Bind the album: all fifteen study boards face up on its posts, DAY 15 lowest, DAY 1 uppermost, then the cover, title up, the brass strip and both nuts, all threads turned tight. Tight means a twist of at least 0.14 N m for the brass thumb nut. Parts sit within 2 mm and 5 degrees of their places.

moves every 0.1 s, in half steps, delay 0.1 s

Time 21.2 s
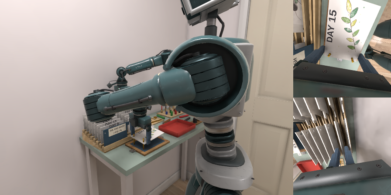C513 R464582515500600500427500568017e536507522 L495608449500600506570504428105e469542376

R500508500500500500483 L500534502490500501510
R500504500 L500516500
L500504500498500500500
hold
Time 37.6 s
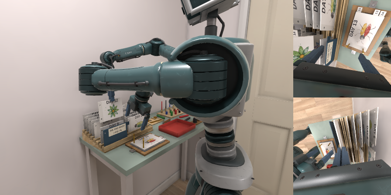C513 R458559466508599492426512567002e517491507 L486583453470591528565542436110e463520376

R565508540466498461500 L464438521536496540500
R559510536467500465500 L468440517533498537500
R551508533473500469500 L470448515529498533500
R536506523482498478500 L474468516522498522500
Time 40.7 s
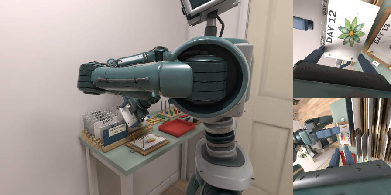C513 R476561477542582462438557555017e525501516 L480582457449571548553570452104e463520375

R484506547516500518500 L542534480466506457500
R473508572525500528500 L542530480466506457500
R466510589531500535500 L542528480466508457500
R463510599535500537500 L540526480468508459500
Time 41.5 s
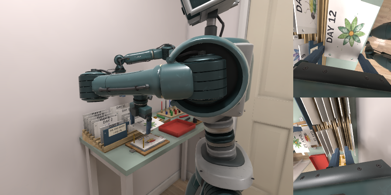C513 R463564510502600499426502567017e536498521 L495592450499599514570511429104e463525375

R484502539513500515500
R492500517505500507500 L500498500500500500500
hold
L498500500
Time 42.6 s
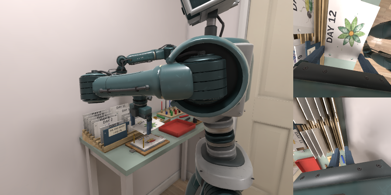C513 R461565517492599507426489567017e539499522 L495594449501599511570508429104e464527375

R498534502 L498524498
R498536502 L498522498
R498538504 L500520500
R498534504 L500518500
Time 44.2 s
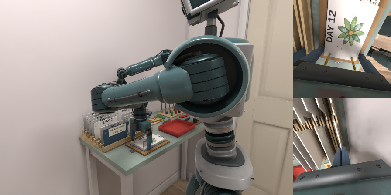C513 R459583518491599508427488567003e536506522 L495612449501600499569499428110e469537381

R500496502 L500494500
R502476498 L500472500e494478501
R507448495 L498446502
R509416491e518466502 L491420505507498509500
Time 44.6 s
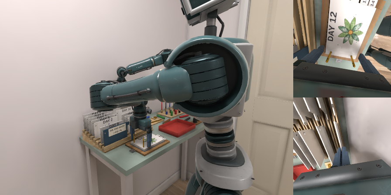C513 R460577518491599508427488567002e538504523 L495606449500600500569499428110e468532381

R511396489500500498500e518458498 L483406510518498520500
R514390477495500493500e507458493 L474414516527498529500
R520406460487500485500 L466432517535496535500
R527452430476500474500 L464438521538496540500
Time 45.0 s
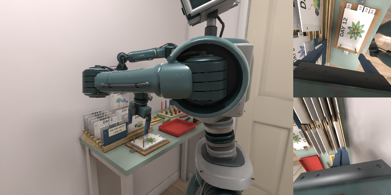C513 R463555513496600504426494567002e540495522 L489588452480596519568528432110e464520377

R535502407467500463500 L464438519536496540500
R538526399464498458500 L466438519536496540500
R536528399464498458500 L464438519536496540500
R533524405465500463500 L468442517535496537500
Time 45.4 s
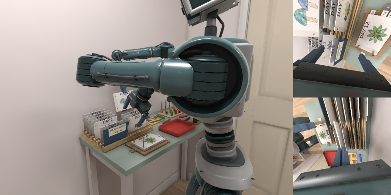C513 R471558491525594478430533563002e531497518 L481574456453577543556564448110e463513375

R530520416469500467500 L470450515529498533500
R522514440478500476500e473514487 L474470516520498522500
R511508465485500485500 L479490514513498513500
R505504484 L487500509
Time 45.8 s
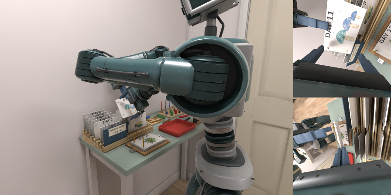C513 R476561477542583462438556555002e525501516 L476567460439559554544581461110e463511375

R502502496
hold
hold
L500500500
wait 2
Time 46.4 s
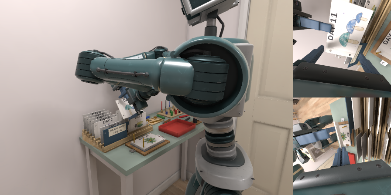C513 R476561477542582462439557554002e525501516 L475568460439558554543581461110e463511375

L489506509500502500500
L480512516498502502500
L481514514e502500504
L487514511500500500488e502500504
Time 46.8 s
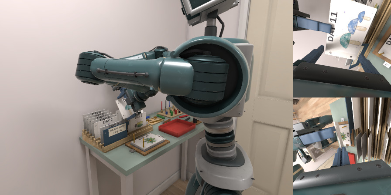C513 R476561477542582462439557555002e525501516 L472570463439558554542581460110e463512376

L493508505500500500500
L498502502
hold
hold
L500500500500500500491
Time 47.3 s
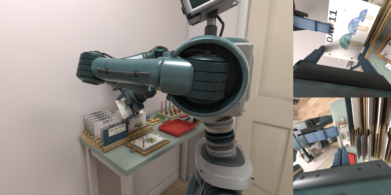C513 R476561477542582462439557555002e525501516 L471570463439558554542582461105e463512376

R500500498500500500515
hold
R500500500
hold
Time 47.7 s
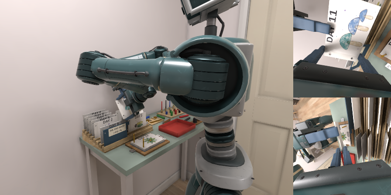C513 R476561477542582462439557555017e525501516 L471570463439558554542581460104e463512376

L502504498
L513524489
L528544479496502496500
L539552473486504481500
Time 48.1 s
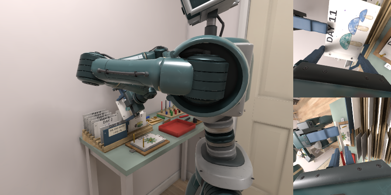C513 R476561477542582462439557555017e525501516 L472573462439558554542581460104e463513376

R500500504 L545552472473504465500
R496504526509500509500 L546544476468506459500
R489512553518500522500 L544536478466506457500
R482516581527500533500 L544532478466506455500
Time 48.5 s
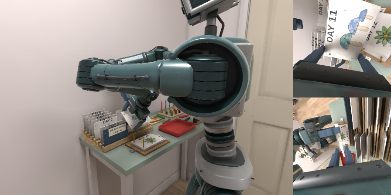C513 R475562481538586466436551557017e528500517 L483584456459581542558558444104e462517375

R479518598534502539500 L544530478466506455500
R476516602536502540500 L542528480470504459500
R479514596535500537500 L540524482473504463500
R485510571525500528500e539496514 L527516486481504472500
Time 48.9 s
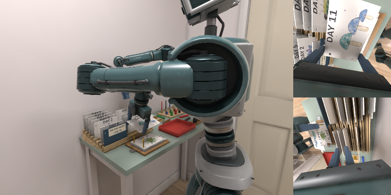C513 R471565502512599489427516566017e539500522 L492591451489597520569522431104e463522375

R490506543516500518500 L517510492486502483500
R494502520509500509500 L507504495
L502502498498500498500
R500500500
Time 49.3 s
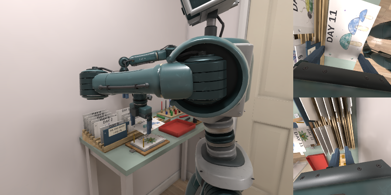C513 R469567510500600500426500567017e543499523 L495592449500599512570508429104e463524376

hold
hold
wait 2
R500510500 L496508498
R500520500 L494518495498500500500e500500500
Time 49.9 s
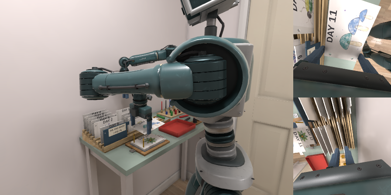C513 R469567510500600500426500567017e542500523 L495593449501599512570508429104e463524376

R500528500 L494524495
R500532500 L498524498
R500536500 L500522498
R498536500 L500518500
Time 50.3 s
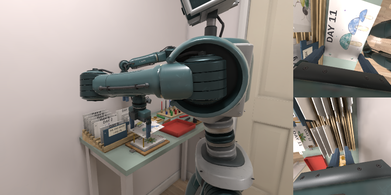C513 R469573510500600500426500567017e541502524 L494598449501599511570507429104e464526376

R500534500 L500518500
R500530502 L500520498
R500526502 L500520498
R500522500 L498522498498500500500
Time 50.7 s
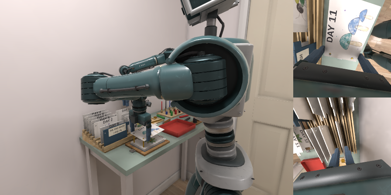C513 R469580510500600500426500567017e540504524 L495602449501599511570507429104e464528376

R500520500 L500534498490500501500
R500518500 L498544498484500502500
R500514500 L500538498484500501500
R500508500500502500483 L500524500488500501510
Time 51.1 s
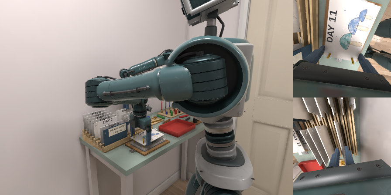C513 R469585510500600500426500567017e539506524 L495609449500600503570502429105e468532381

L500512500
R500500500500500500500
hold
hold
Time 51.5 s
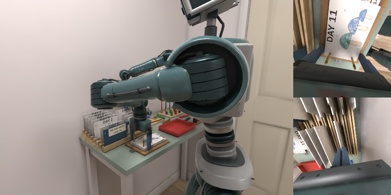C513 R469585510500600500426500568002e539506524 L494612449500600499570500429110e469533382

hold
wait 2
R500498500 L500496500
R500480500 L500472500
R500456500 L498444502
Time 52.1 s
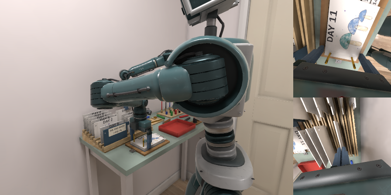C513 R469584510500600500426500568002e540506524 L495609449500600499570500429110e468532382

R500432498e510472499 L489420505509500509500e485446491
R500416498e510466497 L481408510518498520500e482432482
R500400496e510466497 L472416515527498531500e484436482
R503394488496500496500e507468495 L466432519533496537500e488446483
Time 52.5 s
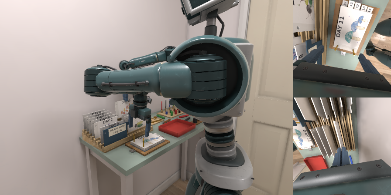C513 R469566510500600500426500568002e542499523 L491591451486598512569518430110e465519379

R510428457484500482500e481474486 L466438521536496540500e491452485
R517472423473498467500 L464440519536498540500e495458487
R519504405468498461500 L464438519536498540500e497462490
R519518401466500461500 L466436519537498538500e499466492
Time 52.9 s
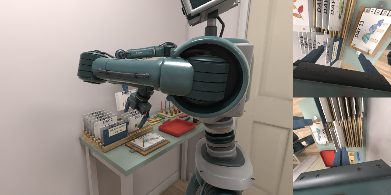C513 R472557495520596483429526565002e535496520 L483577455458583538560556443110e463510376

R520520412467500465500 L468442517535498535500
R517516425471500471500 L470450515531498531500
R511512445478500478500 L474470516522498522500
R507508465487500487500 L478490516511498513500
